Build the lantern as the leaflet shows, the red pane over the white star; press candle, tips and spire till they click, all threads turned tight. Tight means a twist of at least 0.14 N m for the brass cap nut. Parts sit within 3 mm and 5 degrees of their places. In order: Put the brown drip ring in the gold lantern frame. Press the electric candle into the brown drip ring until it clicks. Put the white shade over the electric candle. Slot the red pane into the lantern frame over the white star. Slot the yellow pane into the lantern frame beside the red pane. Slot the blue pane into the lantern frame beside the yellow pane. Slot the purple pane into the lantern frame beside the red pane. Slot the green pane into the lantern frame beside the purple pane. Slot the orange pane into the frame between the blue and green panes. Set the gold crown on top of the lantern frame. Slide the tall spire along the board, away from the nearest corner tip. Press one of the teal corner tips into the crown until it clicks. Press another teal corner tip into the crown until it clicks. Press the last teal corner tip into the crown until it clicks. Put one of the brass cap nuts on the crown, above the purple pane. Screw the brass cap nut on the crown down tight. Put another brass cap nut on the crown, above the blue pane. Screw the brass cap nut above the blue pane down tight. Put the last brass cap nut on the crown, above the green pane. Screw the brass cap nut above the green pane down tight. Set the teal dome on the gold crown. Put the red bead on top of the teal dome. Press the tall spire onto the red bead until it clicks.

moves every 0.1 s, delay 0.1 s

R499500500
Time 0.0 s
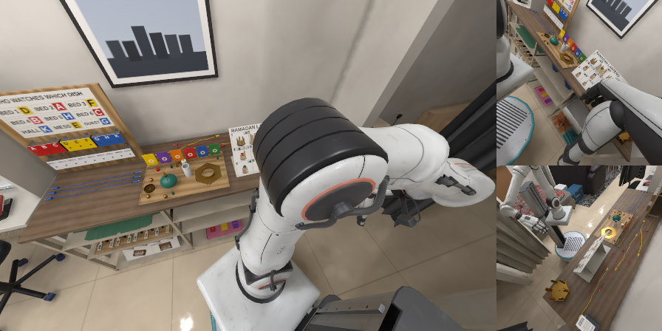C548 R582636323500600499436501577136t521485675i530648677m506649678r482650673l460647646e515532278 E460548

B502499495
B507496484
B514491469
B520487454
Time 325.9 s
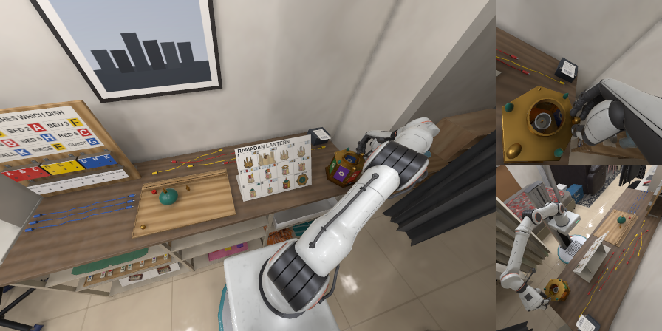C548 R662662415500600501500499600015t514549677i540580678m510590678r486559588l470558579e589578317 E485548

Rt506516497i494493498m500489497
Rt507517496i494493498m499487497
Rt510514497i496498499m498487496
Rt511514497m496487496
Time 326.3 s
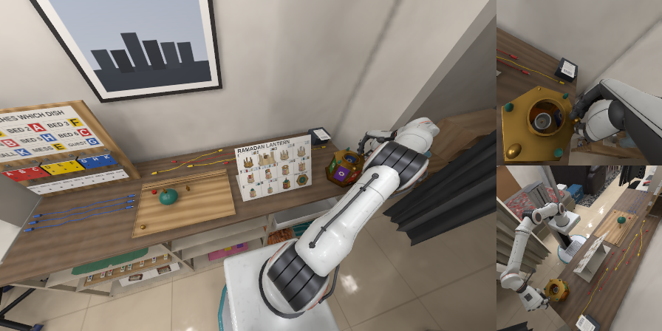C548 R662662415500600501501499600005t512555676i537574677m515588677r486559588l470558579e589578317 E485548

Rt511514496i496498498m495487496
Rt511515495i496498498m494486496
Rt511516494i495497497m495485496
Rt511517494i494496497m496485496
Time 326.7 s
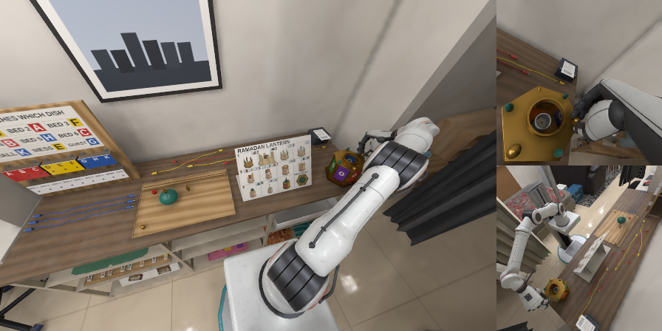C548 R662662415500600501501499600008t516554677i535579678m512587678r486559588l470558579e589578317 E485548

Rt509518494i494494496m497485496
Ri494492496
Rm499488496
Rt503499500i499501499m497499500
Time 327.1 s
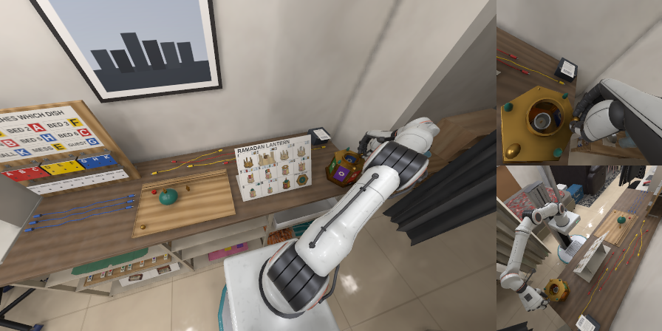C548 R662662415500600501501499600007t527554677i529587678m506578678r486559588l470558579e589578317 E485548

Rt503496500i502503499m495501500
Rt501495499i503502499m496503500
Rt494495500i507498500m500507500
Rt487497500i510492500m507511500
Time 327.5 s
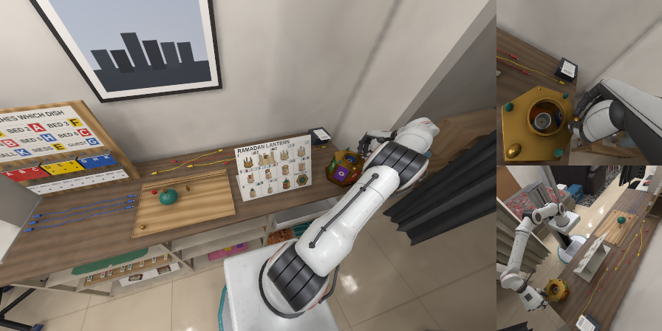C548 R662662415500600501501499600012t530551676i529590677m501578677r486559588l470558579e589578317 E485548

Rt483500500i510487500m512511500
Rt487503500i505488500m511507500
Rt495508499i499491499m506499499
Rt503514498i494492498m501491498
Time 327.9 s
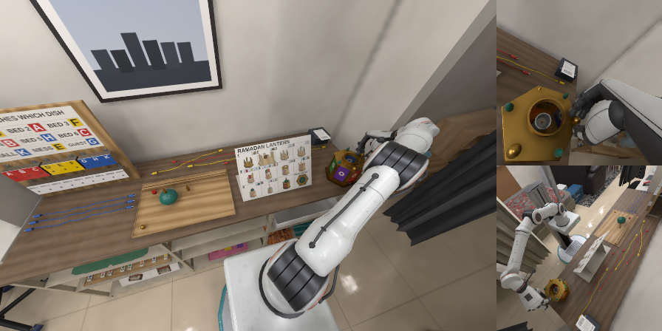C548 R662662415500600501500499600014t512549676i541578677m512591677r486559588l470558579e589578317 E485548

Rt507518497i493493498m499487497
Rt510514497i496498499m498486496
Rt511514496i497498499m497487495
Ri497498498m495486495
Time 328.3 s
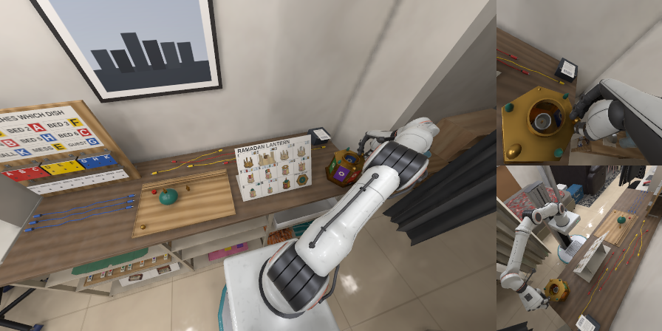C548 R662662415500600501501499600005t512555677i536574677m516588678r486559588l470558579e589578317 E485548

Rt511515495i496498498m494486496
Rt511516494i495497497m495486496
Rt510517494i494496497m495485496
Rt509518494i494495496m496485496
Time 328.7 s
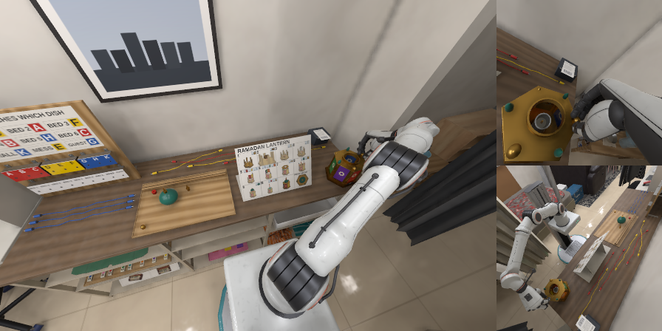C548 R662662415500600501501499600008t518553677i534581678m510586678r486559588l470558579e589578317 E485548

Rt507518494i494493496m498486496
Rt504518494m499488496
Rt503500500i498500500m498498500
Rt502497500i501502500m495500501
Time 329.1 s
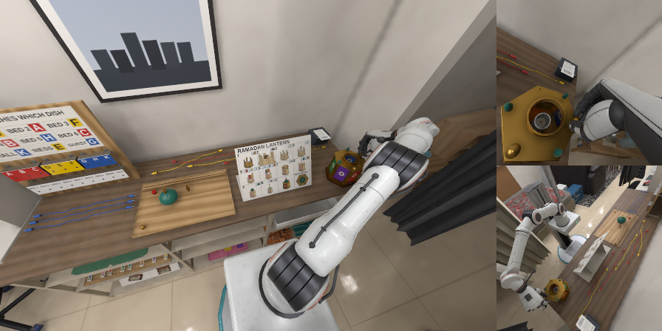C548 R662662415500600501501499600006t528554677i528587678m505577677r486559588l470558579e589578317 E485548

Rt502496500i502503500m496502501
Rt497496500i505500499m498505500
Rt490496500i509494500m505510500
Rt484498500i511489500m510512500
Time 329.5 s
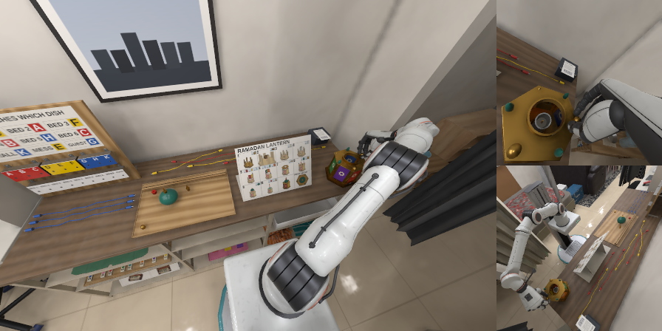C548 R662662415500600501501499600013t529550677i530590678m501579678r486559588l470558579e589578317 E485548

Rt484501500i508487500m512509500
Rt491505499i502490499m508502499
Rt501512498i496492498m503494498
Rt507517496i493492497m500488497
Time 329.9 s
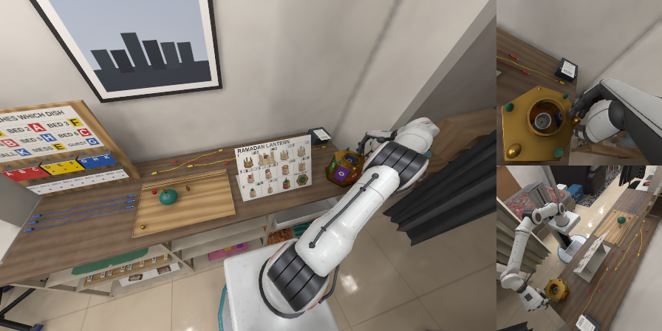C548 R662662415500600501500499600009t511552676i541575677m514590677r486559588l470558579e589578317 E485548

Rt511515497i494497499m498486496
Ri496498499
Rt510514496i497498498m496487495
Rt510515495i496498498m495486495
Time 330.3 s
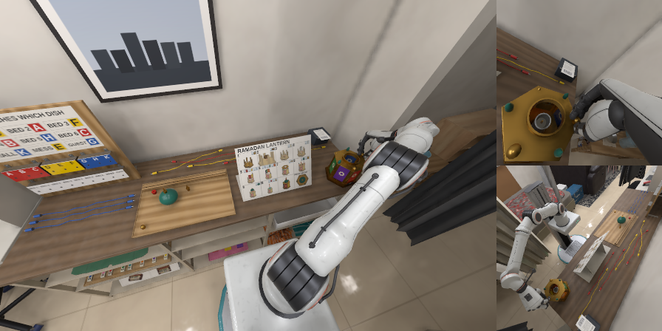C548 R662662415500600501501499600006t514554676i536575677m515588678r486559588l470558579e589578317 E485548

Rt510515495i495497498m495486496
Rt510516494i494496497m495485496
Rt509517494i494495496m496485496
Rt508518494i494494496m497485496
